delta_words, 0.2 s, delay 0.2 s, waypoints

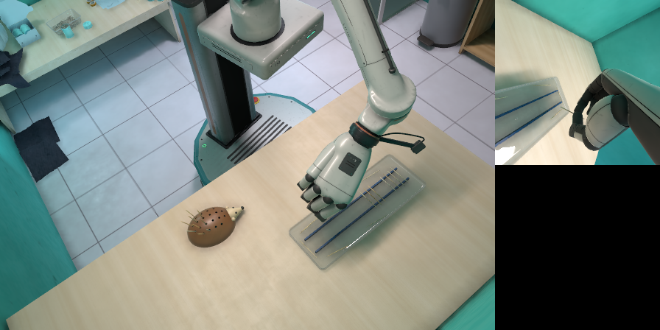R 71 863 448, -40 91 11, -42 -8 -90, 0, tips 25 59 154, 27 73 155, 9 62 99, -14 58 89, -30 56 80. Base. Camera 954, -9 83 55, 99 11 0

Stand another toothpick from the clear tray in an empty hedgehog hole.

R left 49 up 14 near 11 tipaway 4 ccw 9 tipleft 14 open 1t500503499i500498499m500501500r500500500l500500499 B500500500
